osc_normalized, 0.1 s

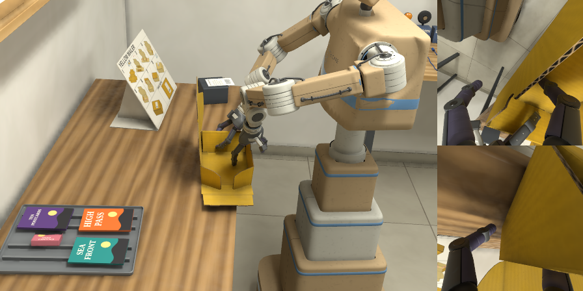R 448 -127 30, 63 12 -77, -18 98 0, 40, tips 0 -33 145, 0 23 145. L 341 -33 30, -2 -36 -93, 88 44 -19, 101, tips 0 59 146, 0 -59 147. Base. Camera 597 1700 1048, -7 -87 -49, -100 7 3

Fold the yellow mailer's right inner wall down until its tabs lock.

[0.000, 0.005, 0.001, 0.000, 0.000, 0.000, 0.74, 0.000, 0.017, -0.004, 0.000, -0.020, -0.007, 0.000, 0.000, 0.000, 0.000, 0.000, 0.000, -0.59, 0.000, 0.000, 0.000, 0.000, 0.000, 0.000, 0.000, 0.000, 0.000]
